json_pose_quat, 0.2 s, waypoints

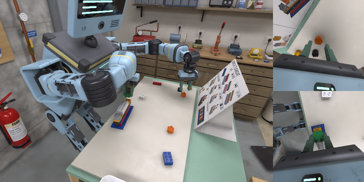R 347 -21 108, 0 0 -100, 99 12 0, 31. L 630 237 70, 0 0 -100, -89 -46 0, 44. Base. Camera 648 -690 571, -30 80 -52, 93 37 3
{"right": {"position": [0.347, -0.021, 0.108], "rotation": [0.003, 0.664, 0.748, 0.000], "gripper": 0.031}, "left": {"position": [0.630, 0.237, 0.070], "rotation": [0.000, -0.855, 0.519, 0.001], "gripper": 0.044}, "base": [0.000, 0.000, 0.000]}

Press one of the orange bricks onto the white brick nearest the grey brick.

{"right": {"position": [0.347, -0.021, 0.107], "rotation": [0.002, 0.663, 0.749, 0.000], "gripper": 0.021}}
